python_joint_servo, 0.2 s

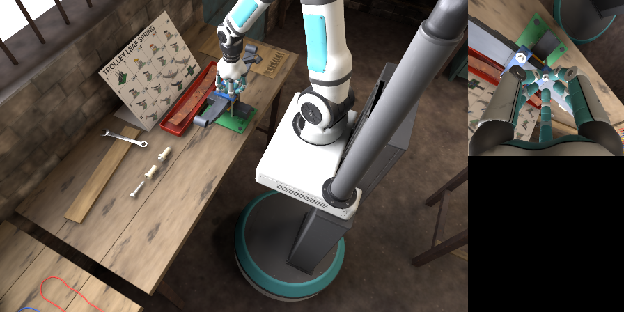R joints 21 14 133 0 33 -98, 411 -133 1044, 0 0 -100, 22 98 0, 27, tips 0 -22 147, 20 -7 147, 13 18 147, -12 17 147, -21 -7 146. Torso joints 811. Base. Camera 26 626 1923, 24 -48 -85, -90 -44 0
arm.servo_j([0.365, 0.236, 2.327, -0.002, 0.578, -1.712])
arm.gripper.move(0.027)
arm.move_thumb(0.000, -0.022, 0.147)
arm.move_index(0.020, -0.007, 0.147)
arm.move_middle(0.013, 0.018, 0.147)
arm.move_ring(-0.012, 0.017, 0.147)
arm.move_little(-0.021, -0.007, 0.146)
torso.move(0.811)
base.move(0.000, 0.000, 0.000)

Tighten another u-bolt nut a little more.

arm.servo_j([0.366, 0.245, 2.326, -0.001, 0.570, -1.712])
arm.move_index(0.021, -0.007, 0.147)
arm.move_ring(-0.013, 0.018, 0.147)
arm.move_little(-0.021, -0.006, 0.147)
